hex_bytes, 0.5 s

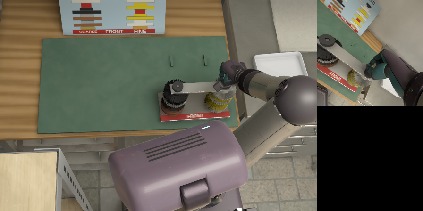R 320 1198 604, -2 100 0, -21 0 98, 0, tips 25 54 115, 16 59 124, 7 45 63, -10 43 56, -22 42 51. Base. Camera 1411, 7 92 39, 100 -8 0

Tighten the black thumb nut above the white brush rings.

7BB7E47F1800800800A047B75F08547C7A378897FA7F18808027DF87D8057E585A7F77FB7FB
